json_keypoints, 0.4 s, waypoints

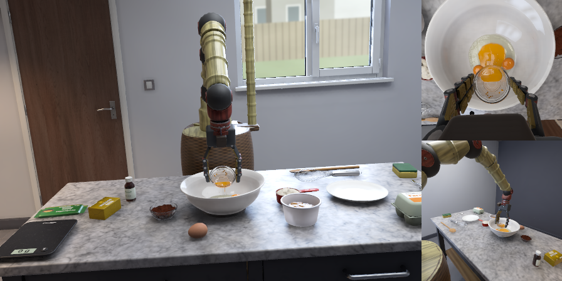R 669 3 1003, -19 0 -98, 0 -100 0, 86. Camera 1870 -33 1401, -98 0 -22, 2 100 -6
{"arm": {"points": [692.2, 3.2, 1120.7, 669.2, 56.2, 1002.8, 668.7, -50.3, 1003.1]}}

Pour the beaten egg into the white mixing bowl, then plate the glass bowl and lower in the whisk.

{"arm": {"points": [651.4, 3.2, 1116.5, 663.8, 53.6, 996.9, 663.1, -48.4, 997.4]}}
